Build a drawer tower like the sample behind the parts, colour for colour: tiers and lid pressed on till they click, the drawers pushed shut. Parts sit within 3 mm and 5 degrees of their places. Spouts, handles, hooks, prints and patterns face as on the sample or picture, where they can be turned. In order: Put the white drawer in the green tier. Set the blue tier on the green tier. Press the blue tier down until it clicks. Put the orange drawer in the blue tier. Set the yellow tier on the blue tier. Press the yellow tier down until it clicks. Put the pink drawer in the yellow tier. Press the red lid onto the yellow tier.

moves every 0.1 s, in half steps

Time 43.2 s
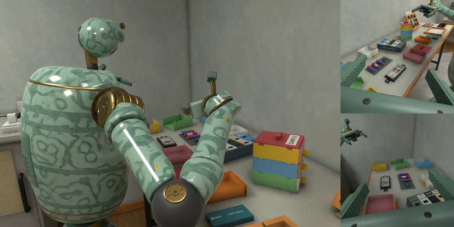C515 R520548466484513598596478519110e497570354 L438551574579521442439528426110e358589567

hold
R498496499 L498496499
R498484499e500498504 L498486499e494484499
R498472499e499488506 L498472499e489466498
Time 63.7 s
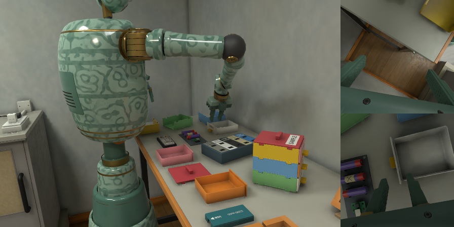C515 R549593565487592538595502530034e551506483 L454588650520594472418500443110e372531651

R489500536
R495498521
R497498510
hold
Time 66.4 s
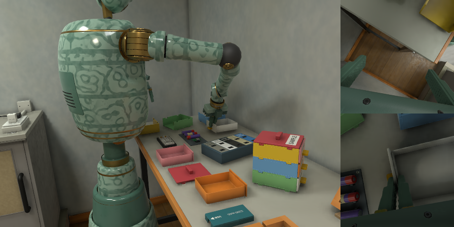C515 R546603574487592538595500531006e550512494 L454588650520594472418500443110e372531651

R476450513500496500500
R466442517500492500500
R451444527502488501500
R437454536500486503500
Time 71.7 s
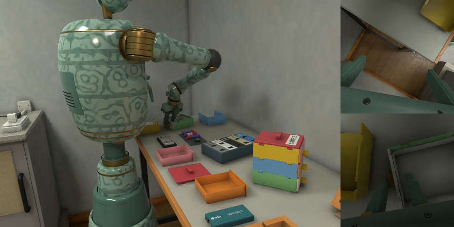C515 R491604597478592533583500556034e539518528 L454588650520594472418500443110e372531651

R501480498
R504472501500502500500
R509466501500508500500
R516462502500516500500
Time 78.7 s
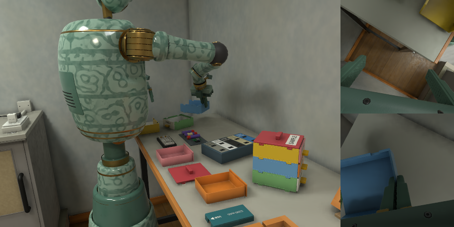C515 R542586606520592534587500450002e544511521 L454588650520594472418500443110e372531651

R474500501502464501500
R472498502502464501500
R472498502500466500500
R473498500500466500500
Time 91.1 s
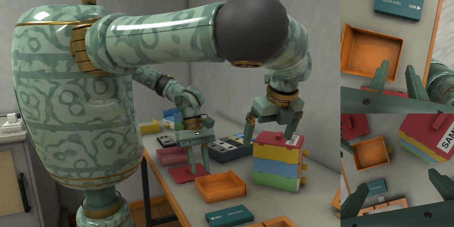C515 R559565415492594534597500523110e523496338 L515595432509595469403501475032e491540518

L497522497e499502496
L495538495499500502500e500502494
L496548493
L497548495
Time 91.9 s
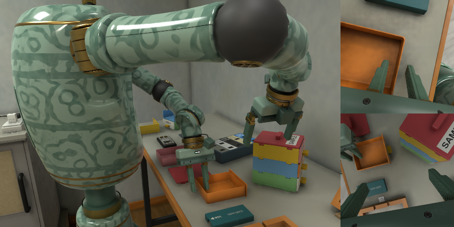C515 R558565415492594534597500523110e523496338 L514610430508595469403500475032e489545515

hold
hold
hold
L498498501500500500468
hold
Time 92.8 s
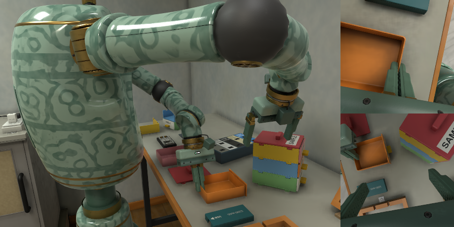C515 R558565415492594534597500523110e523496338 L514609430508595469403500475002e489545515

L499482504500498500500
L499472510500494500500
L499464520500488500500
L499458533500482500500
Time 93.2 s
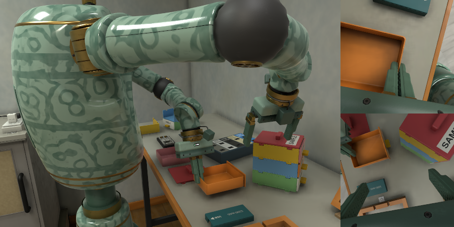C515 R558565415492594534597500523110e523496338 L514603433510595470405500469002e490543518

L500456544500476500500
L500460554500470500500e505468551
L500464560500466500500
L500470562502464501500
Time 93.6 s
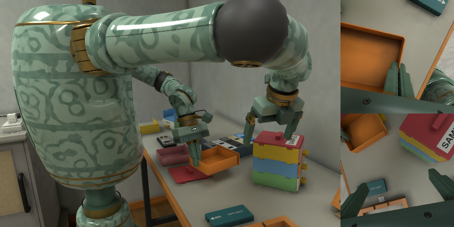C515 R559565415492594534597500523110e523496338 L514595445517595473415500447002e490538529

L498476562502464501500e495472548
L500482562500464500500e493472548
L500488562500466500500e483484547
L500492562500466500500e483480545
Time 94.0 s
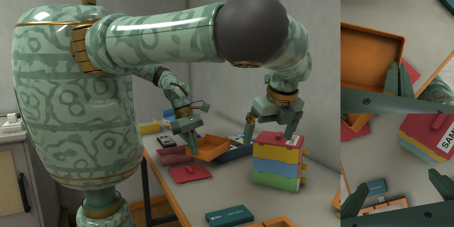C515 R559565415492594534597500523110e523496338 L514591458523595478432500427002e487533540

L497494563502464501500e484476541
L497494563502464501500e479484540
L498494562500464500500e474492541
L500492562500464500500e473494536
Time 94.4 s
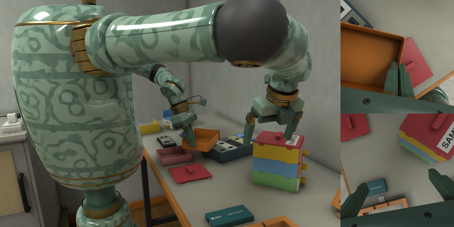C515 R558566415492594534597500523110e523496338 L514590472528595485455500411002e482530549

L499492564502464501500e475486537
L497492563502466501500e480474536
L497492563500466500500e476478535
L497492563500464500500e470486533
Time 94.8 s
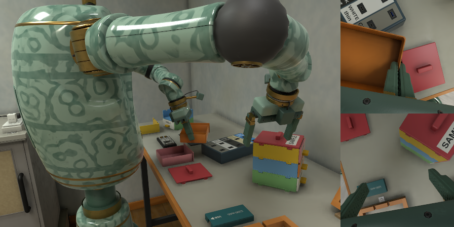C515 R558565415492594534597500523110e523496338 L513588486531595494480500402002e476526557

L498492562500464500500e471488529
L497494563502464501500e474484528
L495494563502466501500e474480528
L496492561501466498500e472480527
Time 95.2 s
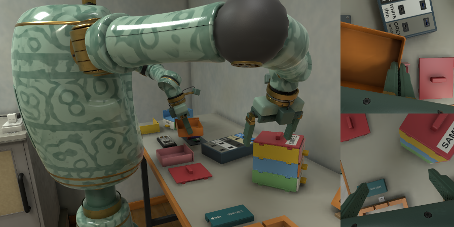C515 R559565415492594534597500523110e523496338 L513587500531595502507500400002e470522564

L496492561500464500500
L495492563502464501500
L495492563502464501500
L496494561500466500500
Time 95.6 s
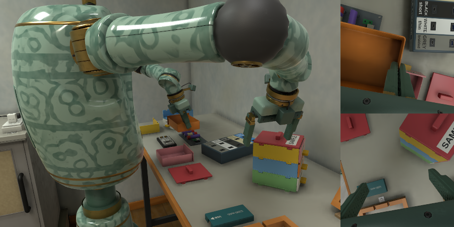C515 R558565415492594534597500523110e523496338 L512585514529595511534500406002e463520569

L496494561500466500500
L495492563502464501500
L495492563502464501500
L496492561500464500500
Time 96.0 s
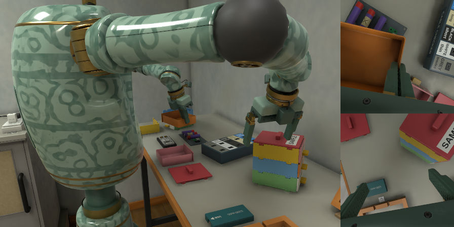C515 R558565415492594534597500523110e523496338 L511584527525595519558501419002e455518573

L494494561500464500500
L496492561502466499500
L496492561502466499500
L496492561500464500500
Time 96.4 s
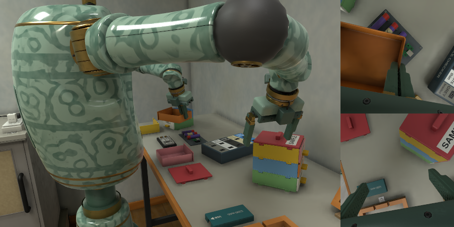C515 R558565415492594534597500523110e523496338 L510582541520595525578501437002e449516576

L493492562500464500500
L494492561500464500500
L494492561500466500500
L494492561502466501500e486486506
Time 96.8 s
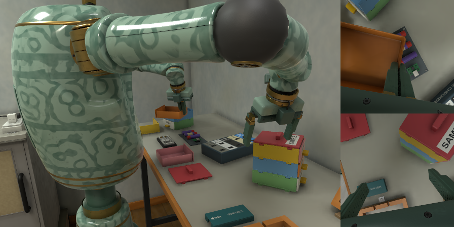C515 R558565415492594534597500523110e523496338 L509581554512595529592500460002e444514578

L494494561502464501500e488488505
L494492561500464500500e491488504
L494494561500464500500e491490504
L494494561500466500500e489496503
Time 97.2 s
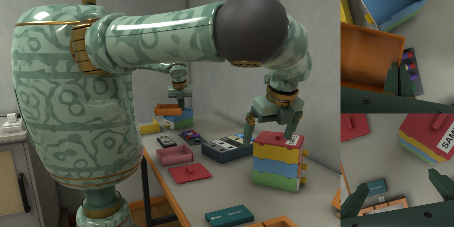C515 R558565415492594534597500523110e523496338 L508580567504595532599501486002e442512579

L494494559500466500500
L494496561502464501500
L494498546502472501500
L497498520
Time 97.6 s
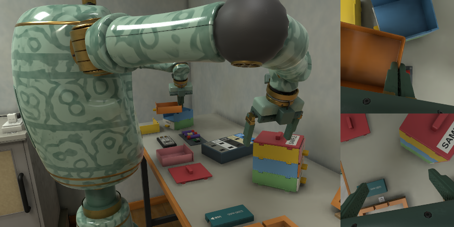C515 R559565415492594534597500523110e523496338 L507579578496595532600501509002e441512579

L499498504
hold
L500500500500500500500
hold
L499498512500492500500
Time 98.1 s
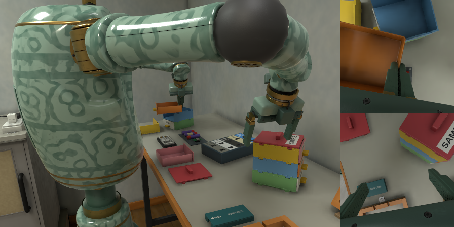C515 R558565415492594534597500523110e523496338 L507579579496594533600501509002e441512579

L494498536500478500500
L493498554500468500500
L494500561500464500500
L494500559500464500500
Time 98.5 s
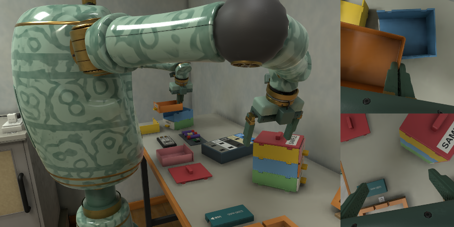C515 R558565415492594534597500523110e523496338 L506579591488595530594501533002e441512579

L492498558502466501500
L494498552502468501500
L494498544502474501500
L497498532500480500500
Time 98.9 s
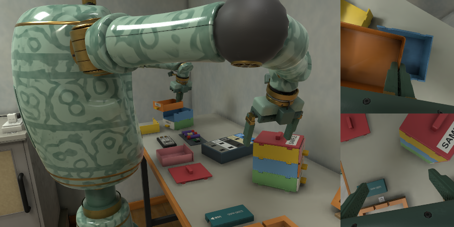C515 R558565415492594534597500523110e523496338 L505579601481594528585501553002e444512578

L499498520500486500500
L499498510
L499498504
hold
hold
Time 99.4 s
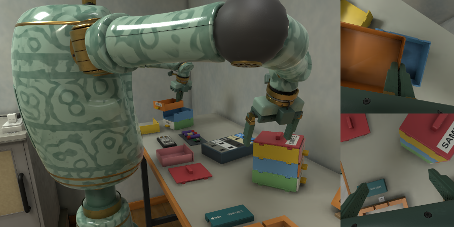C515 R558565415492594534597500523110e523496338 L505579604480594527582501557002e446512578

L498498499500498500500
hold
L503500505504500501500
L507500512507502504500
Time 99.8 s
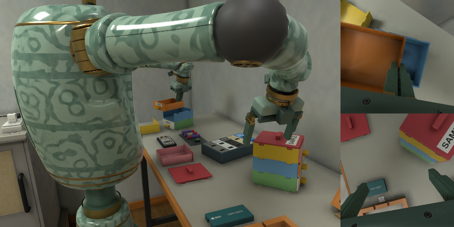C515 R558565415492594534597500523110e523496338 L505579604480594529582500557002e446512578

L513502520512502508500e531496492
L516504525516500511500e541490488
L516506525516500511500e541496486
L513508520512500508500e535500487
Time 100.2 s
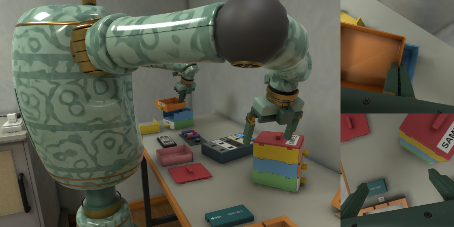C515 R559565415492594534597500523110e523496338 L509581610473588538582500557002e454512575

L508508510507500504500e521500491
L501506504e509498496
L498510499e504500499
L501514498e505502497
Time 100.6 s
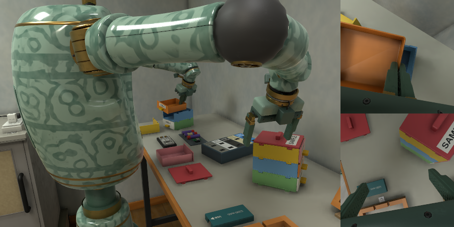C515 R558565415492594534597500523110e523496338 L509583611472587540582500557002e457511574

L501516496e509502496
L501512496
L501508496499500498500
L502508494495502496500
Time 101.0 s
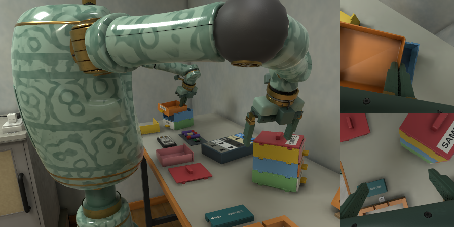C515 R558565415492594534597500523110e523496338 L510585610473588540582500557002e458512574

L501514498488502492500
L499520502484500489500
L497526503484498489500
L498530501488500491500
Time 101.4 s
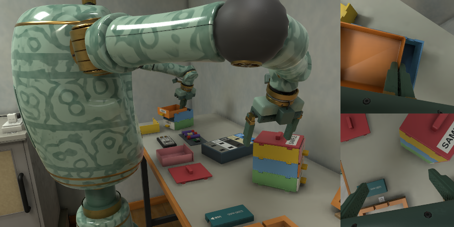C515 R558565415492594534597500523110e523496338 L510591610479593530582500557002e456514574

L498530499493500494500
L498524499497500497500
L500516500
L500510500
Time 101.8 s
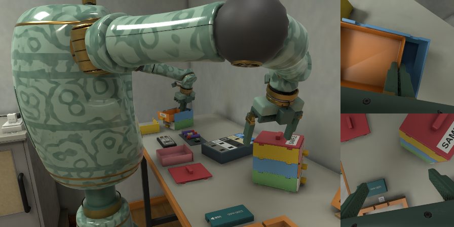C515 R558565415492594534597500523110e523496338 L510596610482594527582500557002e456517573

hold
hold
hold
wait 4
L498498499500500500520
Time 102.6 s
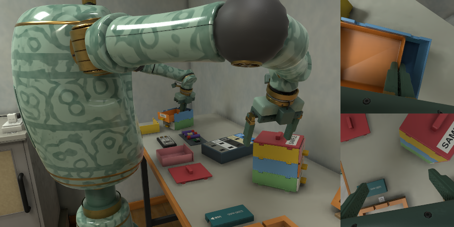C515 R558565415492594534597500523110e523496338 L509596610481594528583500557002e456517573

hold
hold
hold
L500492500
